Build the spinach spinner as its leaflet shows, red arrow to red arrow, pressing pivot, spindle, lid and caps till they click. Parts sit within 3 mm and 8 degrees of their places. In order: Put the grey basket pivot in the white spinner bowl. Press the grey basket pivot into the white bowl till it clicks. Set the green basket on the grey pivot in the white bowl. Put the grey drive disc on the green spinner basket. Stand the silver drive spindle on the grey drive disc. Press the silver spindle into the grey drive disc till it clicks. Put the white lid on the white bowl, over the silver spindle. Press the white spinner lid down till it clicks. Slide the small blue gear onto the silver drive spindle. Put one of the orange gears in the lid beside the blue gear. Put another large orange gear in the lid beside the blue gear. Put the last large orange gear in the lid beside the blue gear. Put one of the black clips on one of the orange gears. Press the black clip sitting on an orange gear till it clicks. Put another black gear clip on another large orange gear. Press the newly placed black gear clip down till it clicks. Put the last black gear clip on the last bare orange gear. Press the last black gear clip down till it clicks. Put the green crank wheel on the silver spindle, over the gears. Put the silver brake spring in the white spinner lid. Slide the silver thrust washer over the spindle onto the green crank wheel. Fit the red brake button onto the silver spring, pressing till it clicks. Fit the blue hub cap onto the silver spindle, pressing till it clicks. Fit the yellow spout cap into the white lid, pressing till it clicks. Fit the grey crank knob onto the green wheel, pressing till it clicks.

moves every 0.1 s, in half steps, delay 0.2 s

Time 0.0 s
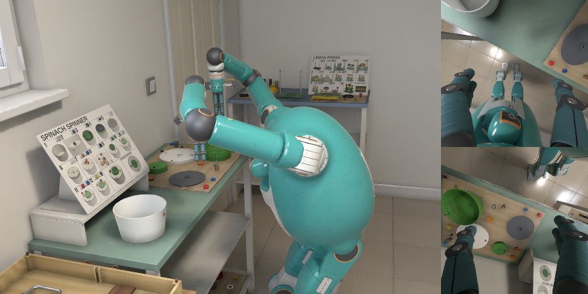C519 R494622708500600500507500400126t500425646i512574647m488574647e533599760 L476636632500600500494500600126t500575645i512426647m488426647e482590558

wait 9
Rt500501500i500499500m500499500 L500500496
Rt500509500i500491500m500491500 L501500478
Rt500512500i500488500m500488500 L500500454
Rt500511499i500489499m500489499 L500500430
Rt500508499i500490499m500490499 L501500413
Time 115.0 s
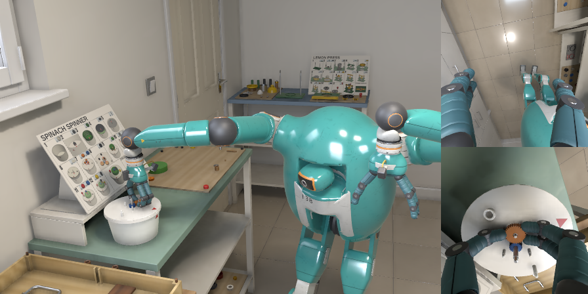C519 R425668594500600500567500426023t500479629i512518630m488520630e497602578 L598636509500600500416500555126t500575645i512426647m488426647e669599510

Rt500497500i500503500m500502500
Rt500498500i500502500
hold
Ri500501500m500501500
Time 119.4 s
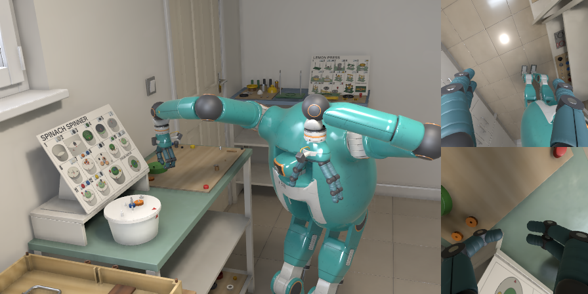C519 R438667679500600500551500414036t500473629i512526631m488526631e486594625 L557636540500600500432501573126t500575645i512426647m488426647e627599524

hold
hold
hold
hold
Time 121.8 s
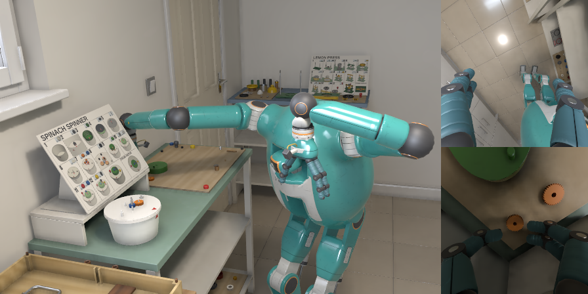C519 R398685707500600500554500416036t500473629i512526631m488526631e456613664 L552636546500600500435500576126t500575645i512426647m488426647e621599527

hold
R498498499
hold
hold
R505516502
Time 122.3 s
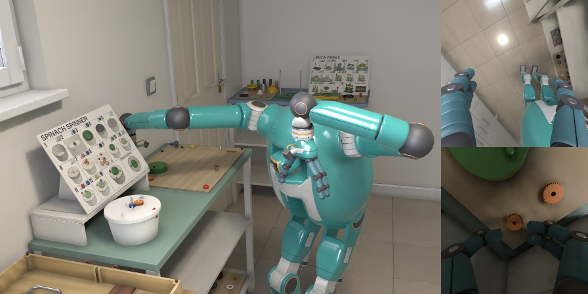C519 R398684706500600500554500416036t500473629i512526631m488526631e456613664 L552636546500600500435500576126t500575645i512426647m488426647e621599527

R512532503
R508538501
R503532499
R500520500
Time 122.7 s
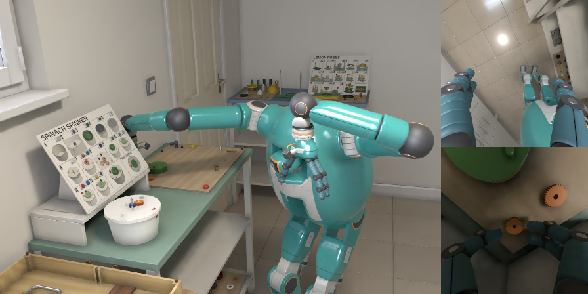C519 R399688707500600500554500416036t500473629i512526631m488526631e456615663 L552636546500600500435500576126t500575645i512426647m488426647e621599527

hold
hold
Rt500504500i500497501m500497501
Ri500496501m500496501
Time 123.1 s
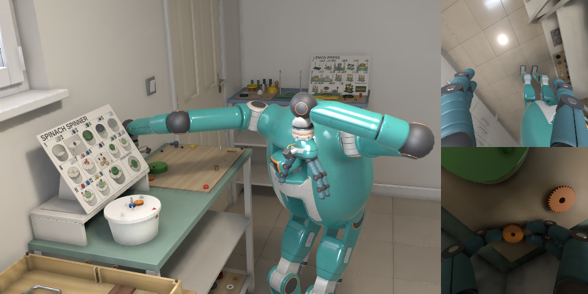C519 R399692707500600500554500416035t500473629i512526630m488525630e456617663 L552636546500600500435500576126t500575645i512426647m488426647e621599527

Rt500504500i500496501m500496501
Rt500503500i500496500m500495500
Ri500495500m500495500
Rt500502500m500495500
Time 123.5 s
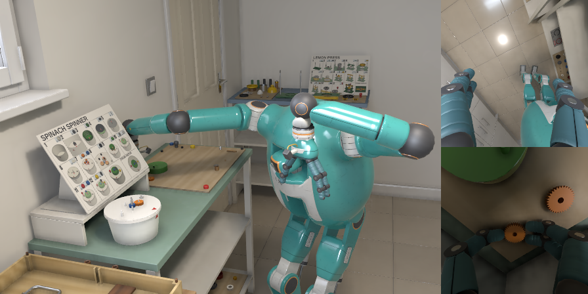C519 R399692706500600499554499416030t500477629i512524630m488523630e456617663 L552636545500600500435500576126t500575645i512426647m488426647e621599527

Rt500498500i500496500m500500501
Ri500496500
Ri500496500
Ri500496500
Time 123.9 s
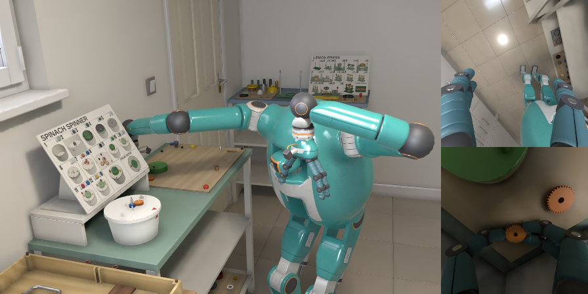C519 R399692706500600499554499416026t500478629i512520630m488521630e456617663 L552636545500600500435500576126t500575645i512426647m488426647e621599527

Rt500502499i500500501m500499500
Rt500505498i500499499m500497499
Rt500506498i500498499m500496499
Ri500497499
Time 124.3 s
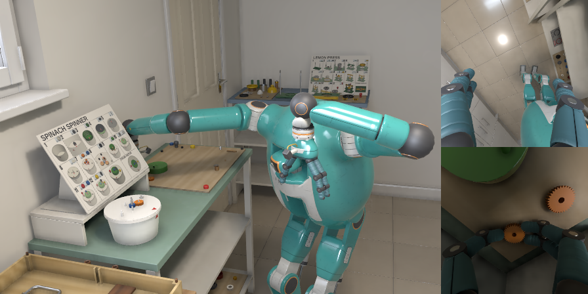C519 R399692706500600499554499416026t500476629i512518630m488521630e456617663 L552636546500600500435500576126t500575645i512426647m488426647e621599527

Rt500504499i500496499m500496499
hold
Rt500504499
hold
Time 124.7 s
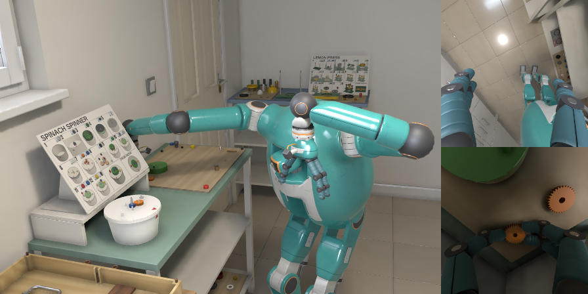C519 R399692707500600499554499416024t500479629i512518630m488520630e456617663 L552636546500600500435500576126t500575645i512426647m488426647e621599527

hold
R502488501
R506470501502498501500
R522452494500494500500e516456479
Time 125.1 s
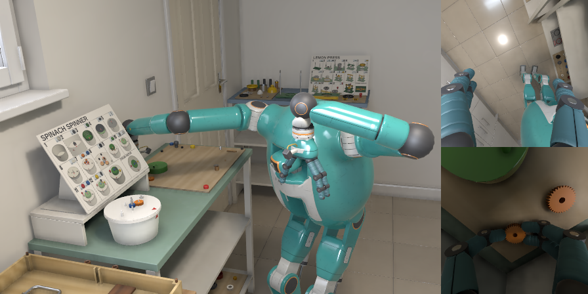C519 R399692707500600500554499416023t500479629i512518630m488520630e456617663 L552636546500600500435500576126t500575645i512426647m488426647e621599527

R541440487500492500500
R558436477500490500500t500503499m500497500
R568440469501488498500
R571442463501486498500
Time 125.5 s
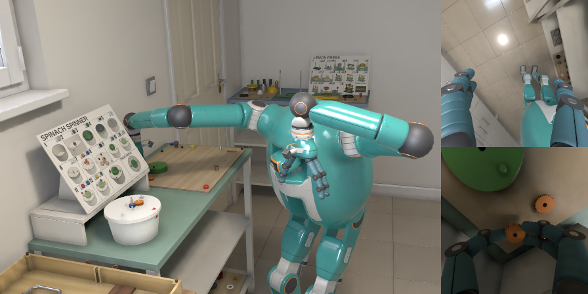C519 R404682706500600500557500418023t500479629i512518630m488520630e459609659 L552636546500600500435500576126t500575645i512426647m488426647e621599527

R571446457501486498500t500504499m500497499
R571450448501488498500t500505498i500496498m500496498
R568456440499488497500i500495498
R562462429499488497500
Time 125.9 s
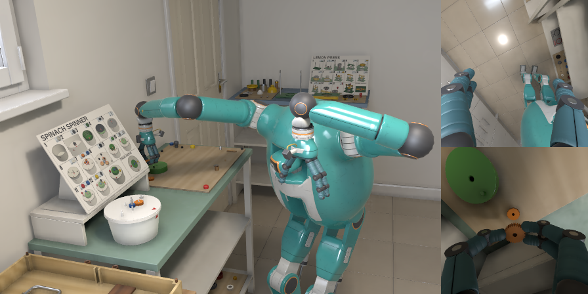C519 R417671699499600500564501423023t500479629i512518630m488520630e470598645 L552636546500600500435500576126t500575645i512426647m488426647e621599527

R552470420501488498500e577476444
R540478413501486498500
R529484408499486497500t500504498i500496499m500497499
R515490406498488499500t500503498i500497499m500498499
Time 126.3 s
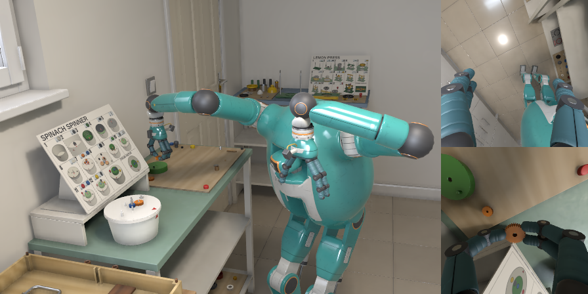C519 R433661683499600500572501430023t500479629i512518630m488519630e486591632 L552636546500600500435500576126t500575645i512426647m488426647e621599527

R504496412500490500500
R499500428500490500500
R497502446498492499500t500503499
R497500472
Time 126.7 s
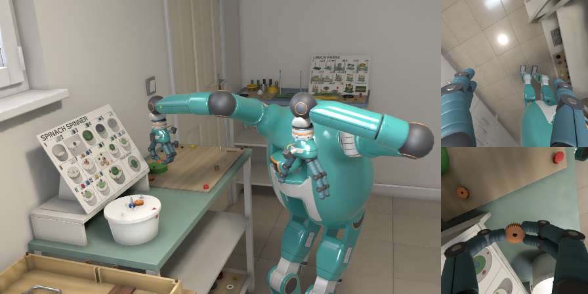C519 R437658665499600500577501437023t500479629i512518630m488520630e499592624 L552636546500600500435500576126t500575645i512426647m488426647e621599527

R497500492
hold
R500502500
hold
